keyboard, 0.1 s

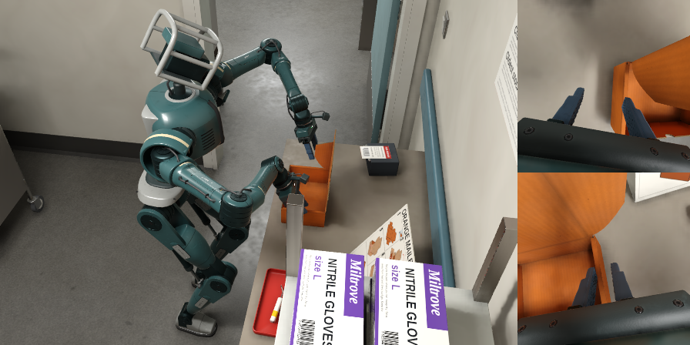R 121 1306 1254, 52 85 -7, -16 1 -99, 24. L 178 1297 1542, 29 93 -23, -33 -13 -94, 62. Base. Camera 1410, -2 67 74, 100 3 0

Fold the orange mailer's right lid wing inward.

R> d4 r8 s17 i3 L> a2 f4 w4 q1 j3 z36
